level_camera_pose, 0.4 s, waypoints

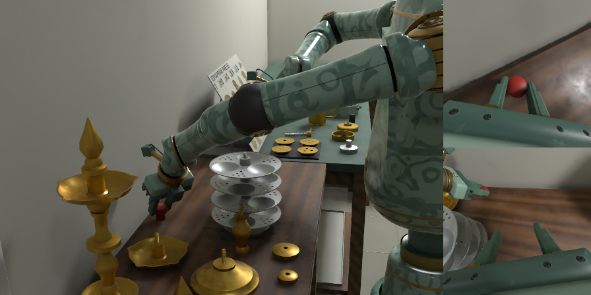R 49 427 1314, -63 77 -7, -10 0 100, 60. L -172 561 1166, -32 85 42, 80 0 60, 34. Base. Camera 593, -1 33 94, 100 4 0
R512607578437577493490500600060 L457640542468585542580500560034 B500500500

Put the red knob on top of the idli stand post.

L457631539468585542580500560024
